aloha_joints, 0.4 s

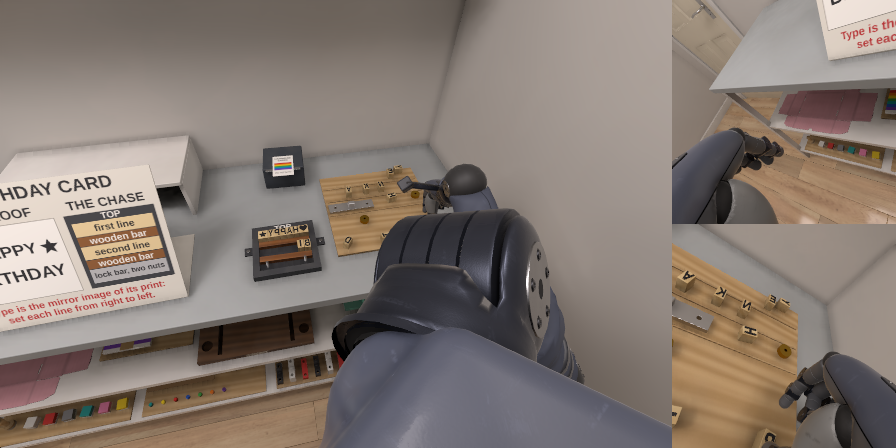R joints -33 17 67 115 28 -75 19, 160 -650 79, 1 1 -100, 41 -91 0, 21, tips 15 22 124, 15 72 126, 7 43 74, -10 40 66, -22 39 60. L joints 57 46 -70 95 39 -62 54, 610 227 100, 0 0 -100, -100 0 0, 96, tips 15 12 123, 21 -106 124, 4 -106 125, -13 -107 122, -28 -104 102. Torso joints 794. Base. Head -60 48. Camera 89 -69 653, 33 -58 -75, -87 -50 0
[0.997, 0.807, -1.229, 1.660, 0.672, -1.089, 0.936, 1.00, 0.015, 0.012, 0.123, 0.021, -0.106, 0.124, 0.004, -0.106, 0.125, -0.013, -0.107, 0.122, -0.028, -0.104, 0.102, -0.579, 0.298, 1.171, 2.005, 0.491, -1.315, 0.333, 0.22, 0.015, 0.022, 0.124, 0.015, 0.072, 0.126, 0.007, 0.043, 0.074, -0.010, 0.040, 0.066, -0.022, 0.039, 0.060, 0.794, 0.000, 0.000, 0.000, -1.053, 0.842]

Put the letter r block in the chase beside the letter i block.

[0.997, 0.808, -1.229, 1.661, 0.672, -1.090, 0.937, 1.00, 0.015, 0.012, 0.123, 0.021, -0.106, 0.124, 0.004, -0.106, 0.125, -0.013, -0.107, 0.122, -0.028, -0.104, 0.102, -0.593, 0.265, 1.177, 1.974, 0.490, -1.259, 0.305, 0.21, 0.015, 0.022, 0.124, 0.015, 0.073, 0.126, 0.007, 0.043, 0.074, -0.010, 0.040, 0.065, -0.021, 0.039, 0.059, 0.794, 0.000, 0.000, 0.000, -1.051, 0.842]
